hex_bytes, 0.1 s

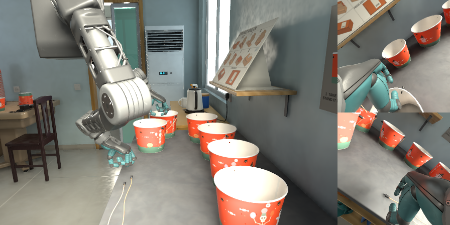R -193 404 831, 1 100 1, 100 -1 5, 12, tips 17 28 106, 17 66 108, 7 44 74, -10 40 66. L -58 262 1107, 0 100 0, -100 0 2, 12, tips 17 -28 106, 17 -66 108, 7 -43 74, -10 -40 66. Base. Camera 453, -1 21 98, 100 2 0

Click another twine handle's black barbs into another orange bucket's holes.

7FF7FC7FF800800800DF6800800800800800800800800800800800800800800800800800800DFE800800800800800800800800800800800800800800800
